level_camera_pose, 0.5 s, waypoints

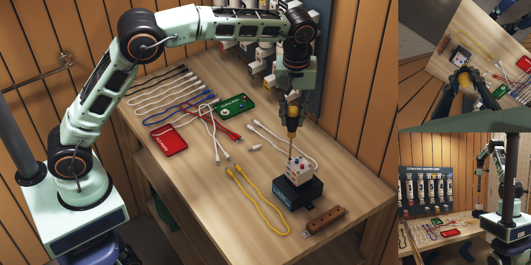R 170 867 908, 0 100 0, -99 0 17, 28. Base. Camera 2037, -6 70 71, 100 9 0
R543717477500600500401500517028 B500500500

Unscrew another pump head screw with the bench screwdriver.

R543717477499600500471499596000
